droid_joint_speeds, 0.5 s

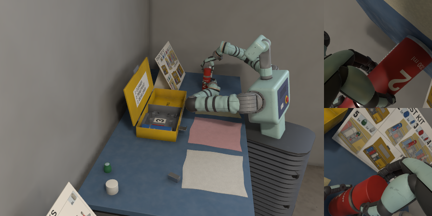R joints 82 67 -36 120 108 -115 95, 524 -182 163, 0 0 -100, 99 14 0, 45, tips 13 10 104, 18 67 105, 4 68 105. L joints 86 27 -78 105 -7 -42 15, 522 -181 86, 92 -38 -4, 39 92 1, 45, tips 13 -12 104, 18 -70 107, 3 -69 105. Torso joints 155. Base. Camera -263 1616 946, 47 -73 -49, -84 -55 2

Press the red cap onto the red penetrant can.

[-0.04, 0.00, 0.00, 0.02, -0.04, 0.02, -0.01, 0.63, 0.000, 0.000, 0.000, 0.000, 0.000, 0.000, 0.000, 0.000, 0.000, 0.00, 0.00, 0.00, 0.00, 0.00, 0.00, 0.00, 0.62, 0.000, 0.000, 0.000, 0.000, 0.000, 0.000, 0.000, 0.000, 0.000, 0.000, 0.000, 0.000, 0.000]
